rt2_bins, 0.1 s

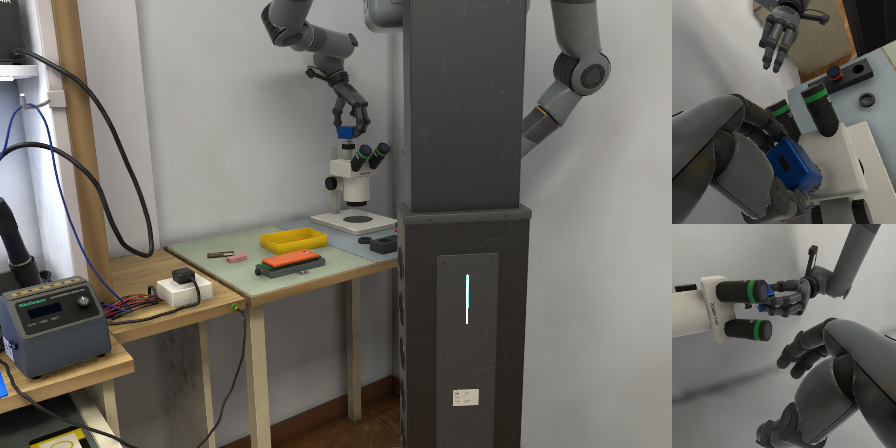R 428 -5 961, 90 -21 -38, 43 60 68, 60, tips 16 8 124, 27 85 125, 6 85 125, -13 40 66. L 608 180 1041, 9 10 -99, 56 82 14, 44, tips 18 -16 123, 26 -78 124, 6 -75 124, -13 -42 56. Base. Camera -1078 252 1178, 97 -2 -24, -2 -100 -2

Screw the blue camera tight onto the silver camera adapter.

0 128 128 128 128 128 128 95 128 128 128 128 128 128 128 128 128 128 128 128 129 128 127 129 129 129 178 128 133 130 129 125 129 128 126 129 128 128 128 128 128 128
